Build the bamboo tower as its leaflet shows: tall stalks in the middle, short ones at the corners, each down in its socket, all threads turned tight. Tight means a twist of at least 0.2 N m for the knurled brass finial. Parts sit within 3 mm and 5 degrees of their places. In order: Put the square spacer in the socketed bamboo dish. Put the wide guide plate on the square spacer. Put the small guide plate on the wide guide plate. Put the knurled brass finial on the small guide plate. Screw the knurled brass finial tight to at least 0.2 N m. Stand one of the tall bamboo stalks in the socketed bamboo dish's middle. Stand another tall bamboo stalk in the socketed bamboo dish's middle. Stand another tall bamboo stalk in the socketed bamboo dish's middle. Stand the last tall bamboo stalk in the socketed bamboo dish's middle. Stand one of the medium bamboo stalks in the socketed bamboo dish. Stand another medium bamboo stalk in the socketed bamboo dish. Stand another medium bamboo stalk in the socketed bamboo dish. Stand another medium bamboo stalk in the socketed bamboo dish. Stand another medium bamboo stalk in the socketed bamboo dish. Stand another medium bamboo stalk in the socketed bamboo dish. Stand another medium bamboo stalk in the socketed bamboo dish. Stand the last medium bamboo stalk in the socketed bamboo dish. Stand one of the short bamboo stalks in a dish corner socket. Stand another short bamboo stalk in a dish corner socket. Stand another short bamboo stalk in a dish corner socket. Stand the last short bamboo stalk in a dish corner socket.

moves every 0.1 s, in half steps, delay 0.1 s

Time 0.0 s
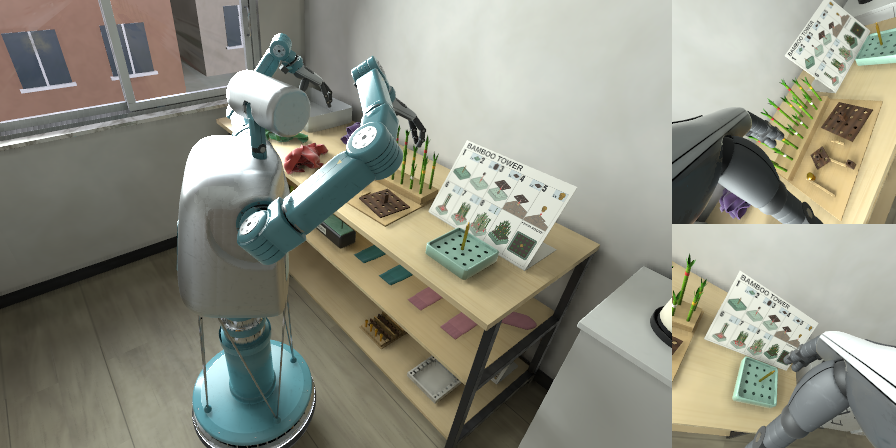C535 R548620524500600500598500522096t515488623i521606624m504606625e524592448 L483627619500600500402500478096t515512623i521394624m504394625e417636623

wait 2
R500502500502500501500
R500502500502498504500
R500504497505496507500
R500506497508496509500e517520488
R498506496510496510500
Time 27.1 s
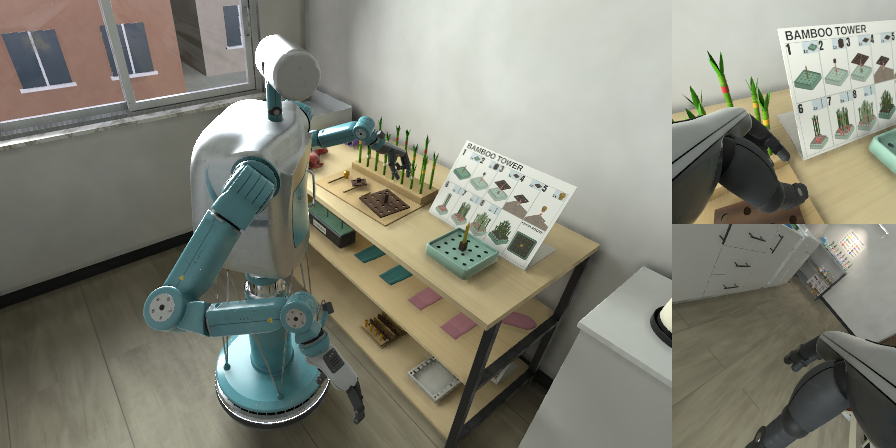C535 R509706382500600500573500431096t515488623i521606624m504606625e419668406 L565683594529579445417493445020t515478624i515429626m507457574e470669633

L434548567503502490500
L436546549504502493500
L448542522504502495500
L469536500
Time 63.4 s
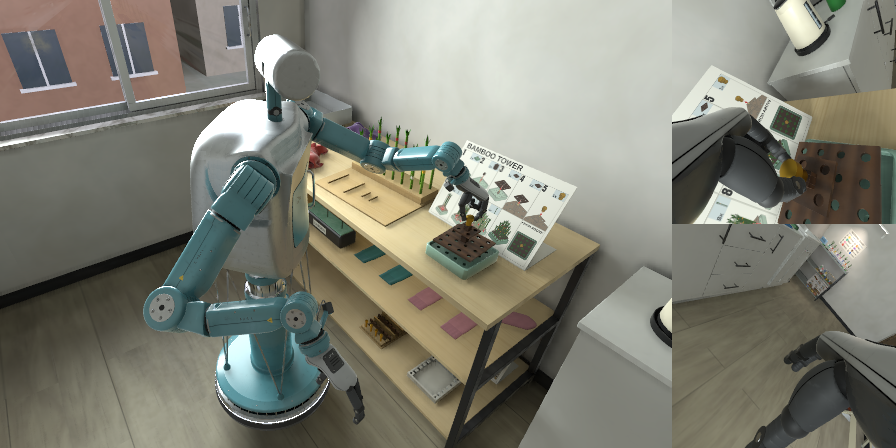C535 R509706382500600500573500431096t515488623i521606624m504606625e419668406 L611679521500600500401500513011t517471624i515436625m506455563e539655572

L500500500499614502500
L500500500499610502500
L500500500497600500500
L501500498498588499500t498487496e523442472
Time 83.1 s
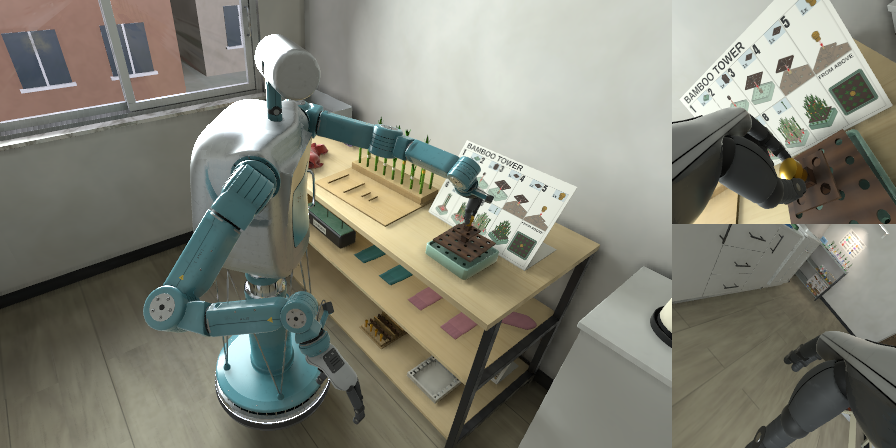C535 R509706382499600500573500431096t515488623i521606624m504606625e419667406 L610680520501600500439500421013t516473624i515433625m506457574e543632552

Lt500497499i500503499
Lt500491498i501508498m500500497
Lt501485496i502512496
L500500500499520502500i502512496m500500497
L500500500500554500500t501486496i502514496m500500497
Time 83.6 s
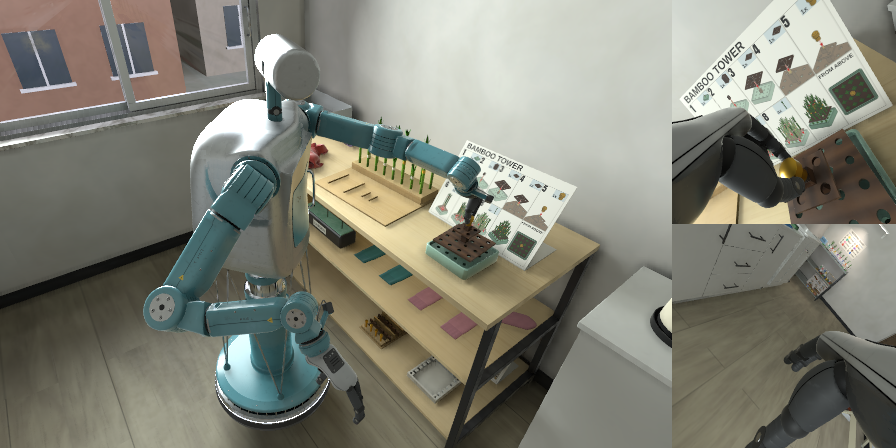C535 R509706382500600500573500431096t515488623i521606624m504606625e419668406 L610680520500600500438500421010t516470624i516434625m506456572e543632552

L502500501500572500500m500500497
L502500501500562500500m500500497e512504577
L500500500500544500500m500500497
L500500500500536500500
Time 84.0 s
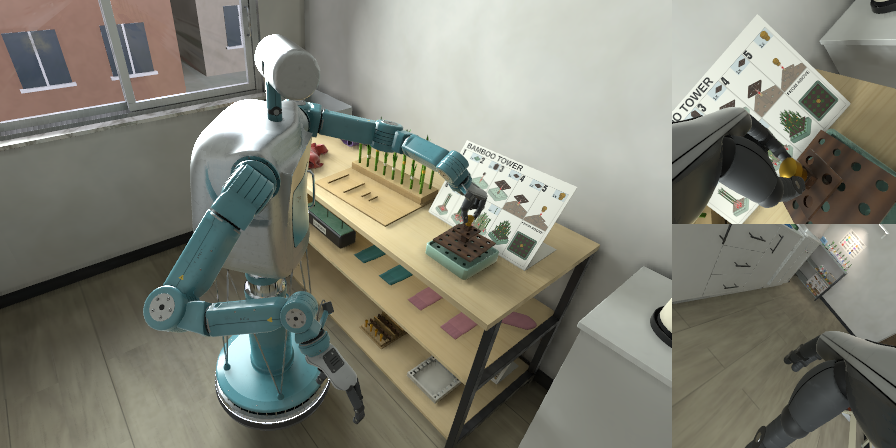C535 R508706382500600500573500431096t515488623i521606624m504606625e419668406 L610680521501600500411501455010t516470624i516435625m506456568e545634568

L500500500499536502500m500500497
L502500501499536502500
L500500500500540500500m500500497
L501500498500566500500
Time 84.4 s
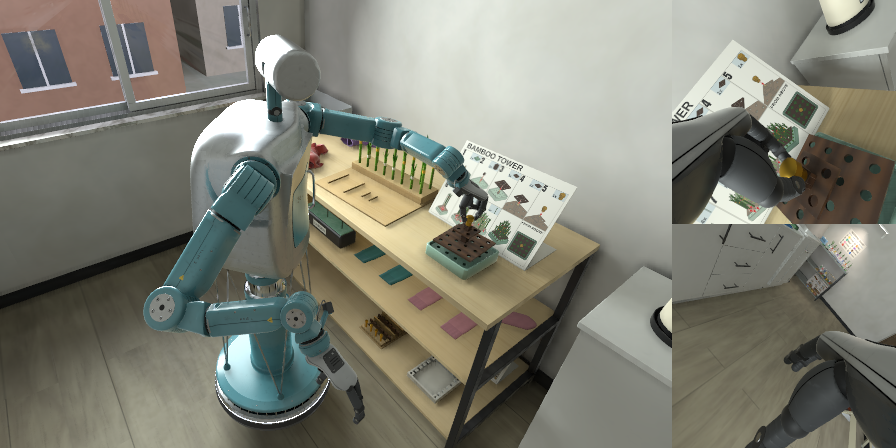C535 R509706382500600500573500431096t515488623i521606624m504606625e419668406 L610680521500600500402500480010t516470624i516435625m506456565e546635577

L501502498499590502500
L500500500499600502500m500499499e493498556
L500500500500600500500
L503500500500596500500
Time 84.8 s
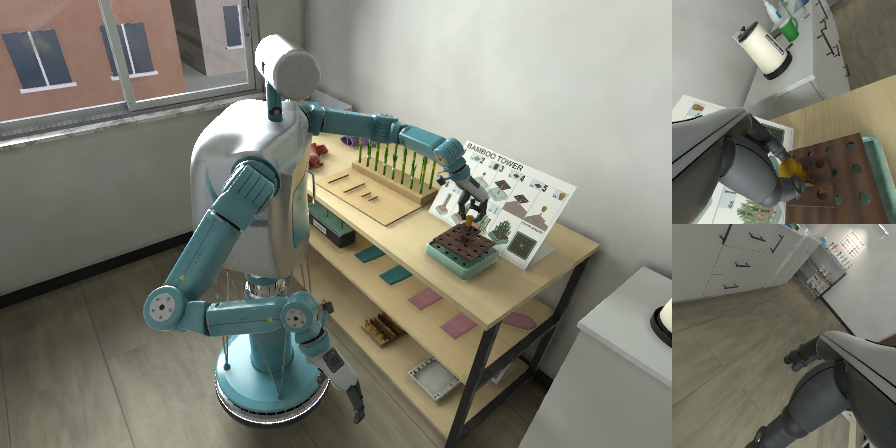C535 R509706382500600500573500431096t515488623i521606624m504606625e419668406 L610680521500600500410499543010t516470624i516435625m506456563e544635588

L503500500498592499500
L501500498498588499500
L501500498500582500500
L501500498500574500500
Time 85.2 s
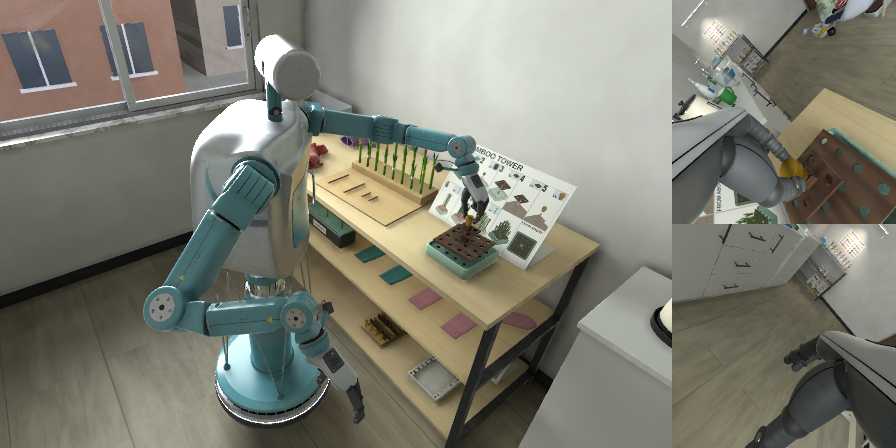C535 R509706382500600500573500431096t515488623i521606624m504606625e419668406 L611680521500600500455500589010t517471624i516435625m506455563e544636586

L500500497500548500500
hold
hold
hold
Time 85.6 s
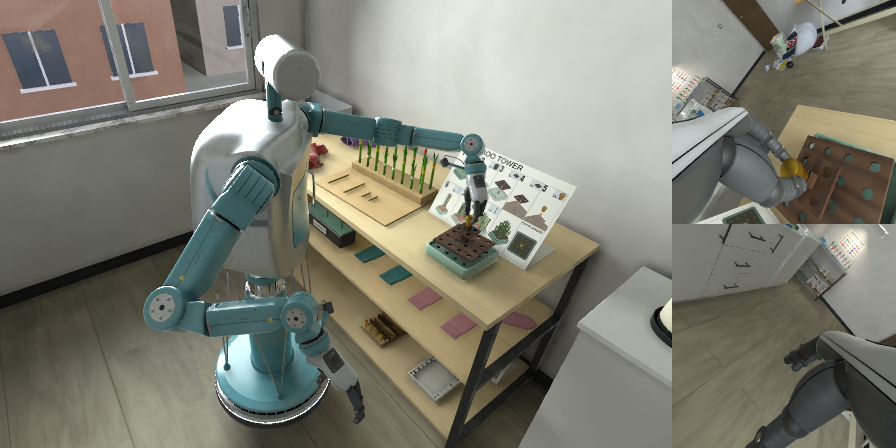C535 R509706382500600500573500431096t515488623i521606624m504606625e419668406 L611680521500600499481501598011t517471624i516436625m506455563e546634576

L497500497t499493498i501506498
L496500499502496501500t500499500i500501500
L497500500502468501500t500501500i500499500
L498500499502438501500t501501500i500498500
L497502500500422500500t501501500i500498500e492502569
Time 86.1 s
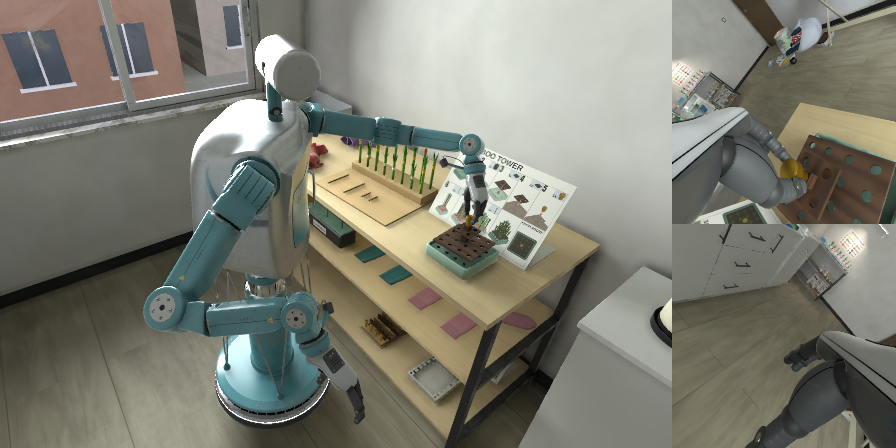C535 R509706381499600500573500431096t515488623i521606624m504606625e419668406 L611680520500600500472500596013t516473625i516435625m506455563e545635579

L497502500500416500500t501502500i500497500e492502548
L498500499500412500500i500498500
L500500500500408500500t500502500m500500501
L502500501498402499500t499501500m500501505
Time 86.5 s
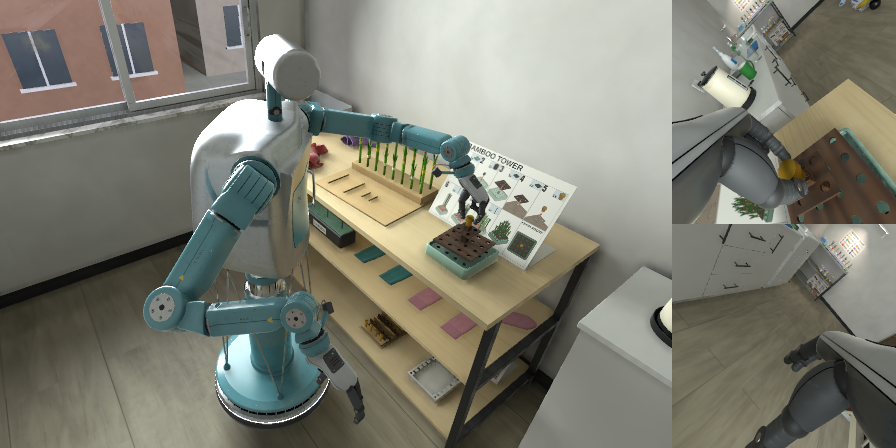C535 R509706382500600500573500431096t515488623i521606624m504606625e419668406 L610680520500600501423499564016t517475624i516432625m506455563e544636589

L500500500498398499500t498501500m500500506
L500500500500396500500i499499500m500500506e509492432
L502500501500394500500m500500506
L502498501500394500500m500501504
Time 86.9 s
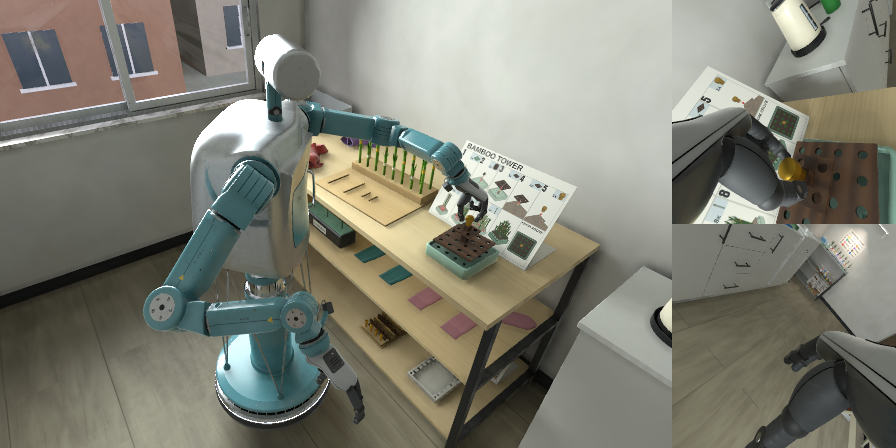C535 R509706382499600500573500431096t515488623i521606624m504606625e419668406 L610680521500600500400500496017t516476624i516431625m506456569e545635581

L498500499502400501500m500501503
L498500499502408501500m500500502
L497500500502430501500e484476404
L497500500502464501500
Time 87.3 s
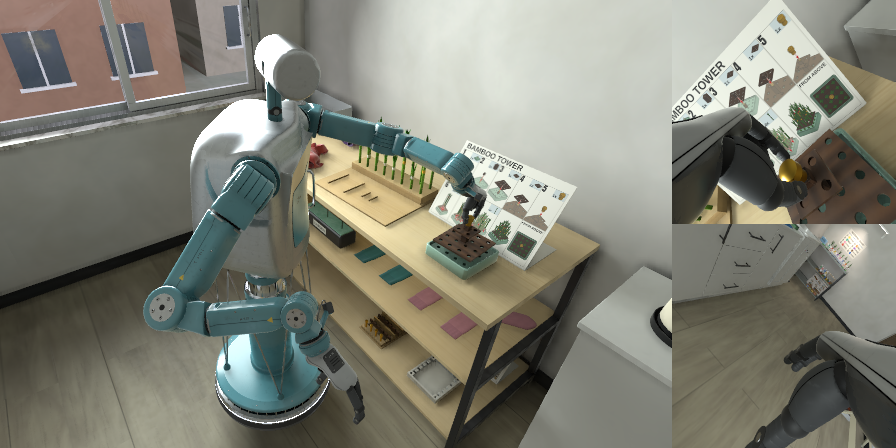C535 R509706382499600500573500431096t515488623i521606624m504606625e419668406 L611680521500600499428499431017t516476624i515430625m506457573e544633559

hold
hold
hold
L498500499t499495500i500504500
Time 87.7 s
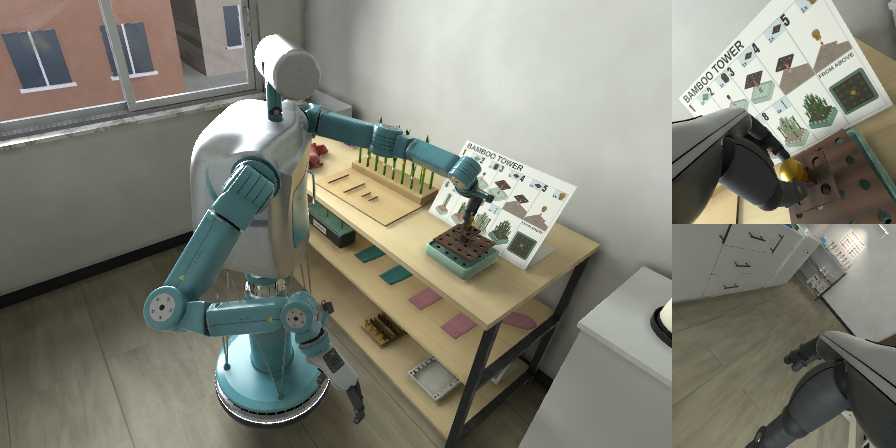C535 R509706382500600500573500431096t515488623i521606624m504606625e419668406 L611680521500600500439500420017t516476624i515430625m507457574e543631552

hold
Lt500495500i500504500
Lt500495500i500504500
Lt500499500i500501500
Lt501494498i501506498m500500499
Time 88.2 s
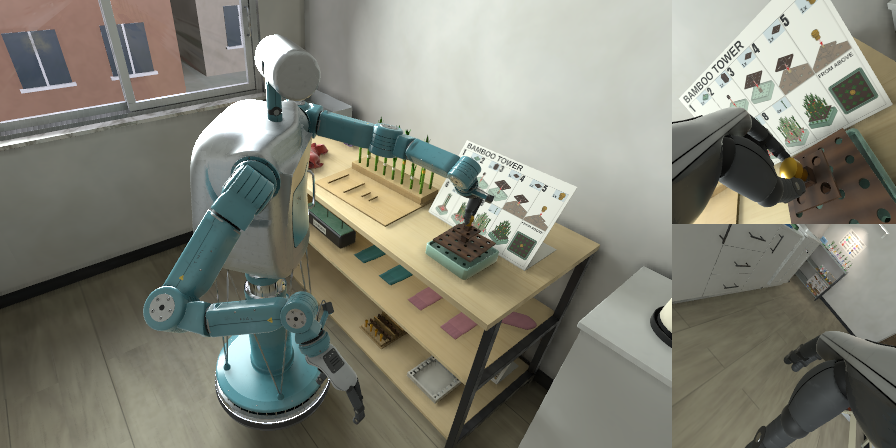C535 R509706382500600500573500431096t515488623i521606624m504606625e419668406 L610680521500600500439500421011t515471624i515434625m507457573e543631552

Lt501489497i502511497m500500497
Lt501485495i502514496
L502500501500518500500t501486496m500500497e509498530
L502500501500552500500t501486496m500500497
L502500501500580500500m500500497
L502500501500596500500m500500497e511506613
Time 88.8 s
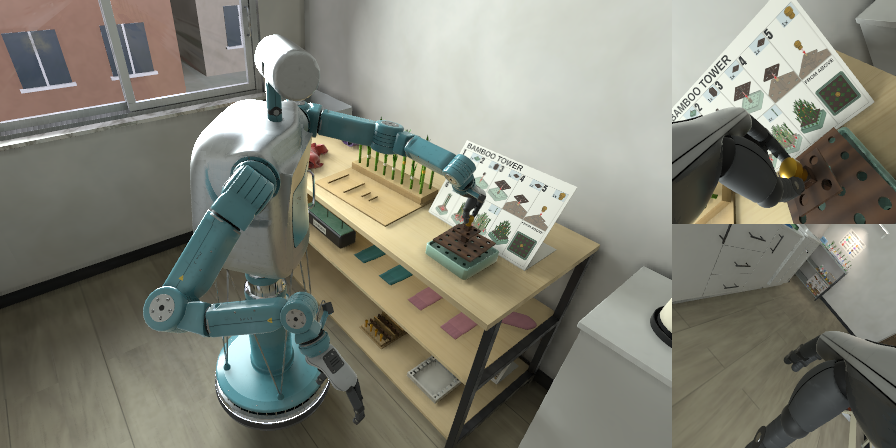C535 R509706382500600500573500431096t515488623i521606624m504606625e419668406 L610680521500600500422500438010t515471624i515435625m507456569e545631560

L501500498500602500500m500500497
L501500498497604500500
L501500498497606500500m500500497e492502585
L501500498499604502500
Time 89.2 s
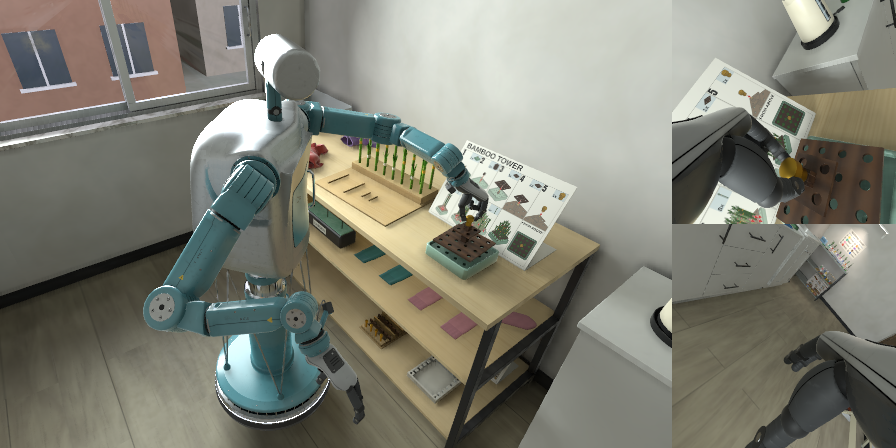C535 R509706382500600500573500431096t515488623i521606624m504606625e419668406 L611680521500600500400500506010t515471624i515435625m507456566e545633581

L501500498500600500500
L500500497498594499500m500499498
L501500498498590499500
L500500497500586500500
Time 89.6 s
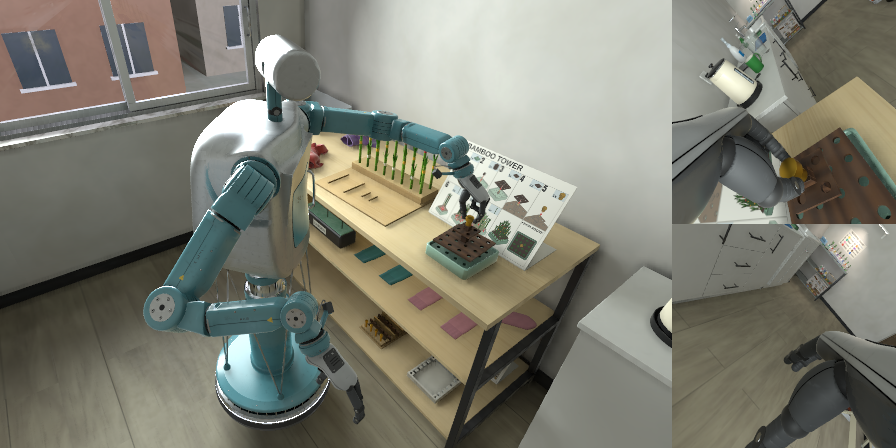C535 R509706382500600500573500431096t515488623i521606624m504606625e419668406 L611680521500600500429500570010t515471624i515435625m507456563e544634590

L500500497500582500500
L500500497500576500500
L498500496500550500500
L498500496500522500500
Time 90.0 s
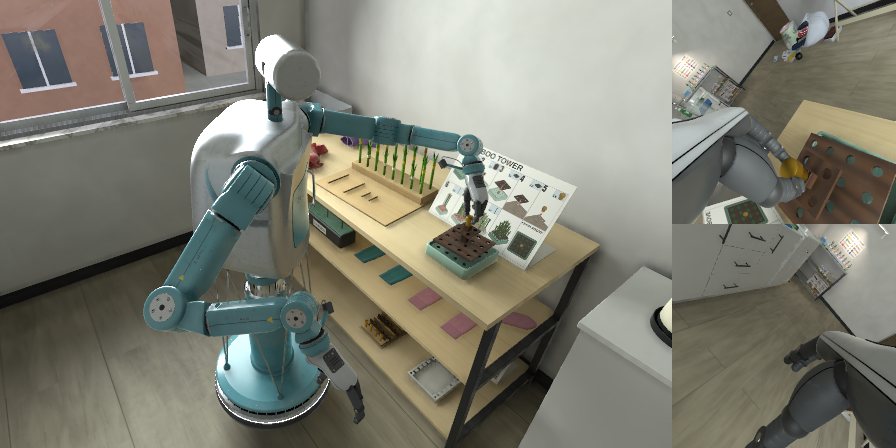C535 R509706382499600500573500431096t515488623i521606624m504606625e419668406 L611680520500600499477501597011t515471624i515436625m507455563e546634579

hold
hold
L497500497t501488497i502509498
L494500498502494501500t500495499i500504499
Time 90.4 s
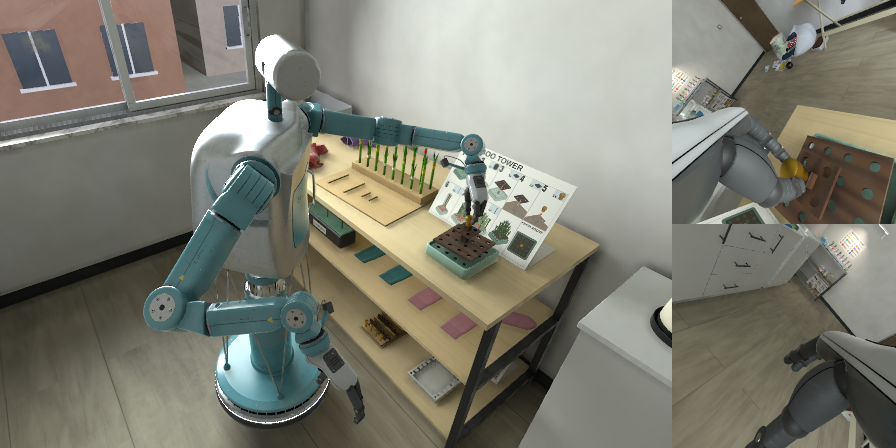C535 R509706382500600500573500431096t515488623i521606624m504606625e419668406 L611680520500600499482501598011t515471624i515436625m507455563e546633576

L496500499502466501500t500501500i500499500
L497500497502438501500i500499500
L496500499500422500500t501501500i500498500e494496567
L497502500500416500500t501502500i500498500
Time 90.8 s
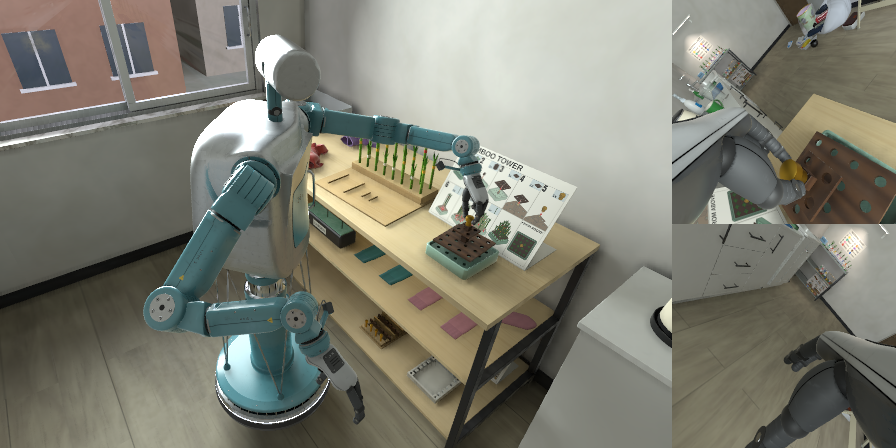C535 R509706382500600500573500431096t515488623i521606624m504606625e419668406 L611680520500600500453500588014t514474625i515434625m507455563e545635584

L499502502500414500500t501502500i500497500e496494523
L500502500500408500500
L500500500500402500500
L500498500500398500500t500501500m500501504
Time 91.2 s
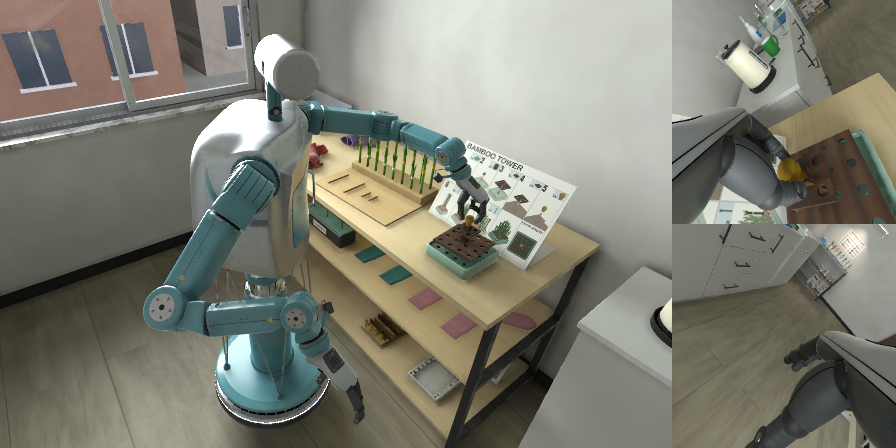C535 R509706382499600500573500431096t515488623i521606624m504606625e419668406 L610680520500600500409500542017t515475625i515431625m507455563e544633589

L500498500500394500500m500502507
L502500501500394500500i500499500m500502507e508490415
L500500500501394498500m499500506
L500498500503400500500m500500503
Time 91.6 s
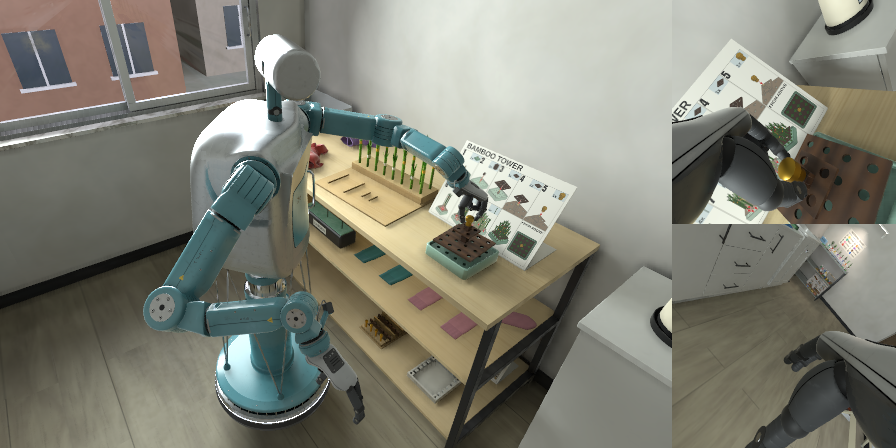C535 R509706382499600500573500431096t515488623i521606624m504606625e419668406 L611680520500600499405500468017t515476625i515431625m507458570e546633577

L498500499502408501500m500500502
L497500500502430501500m500500502
L496500502502464501500
Le497490485
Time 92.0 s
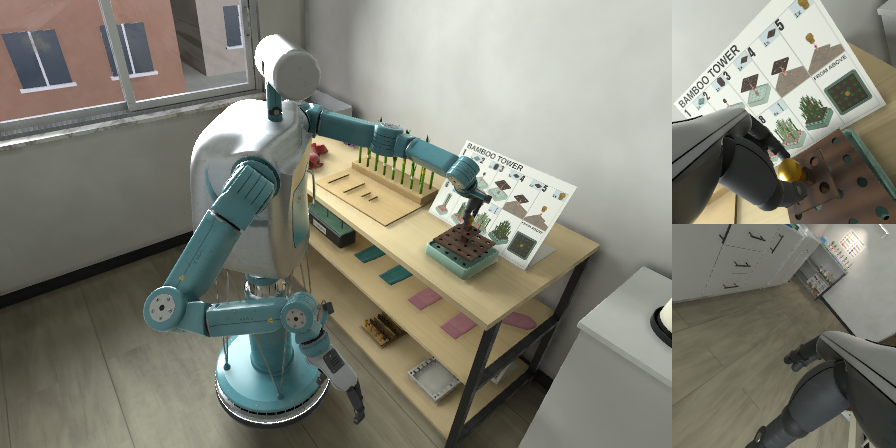C535 R509706381499600500573500431096t515488623i521606624m504606625e419668406 L610680520500600500438500422017t515476625i515430625m506457573e544631555

Lm500499501
Lm500499501
hold
Lt500494500i500504500
hold
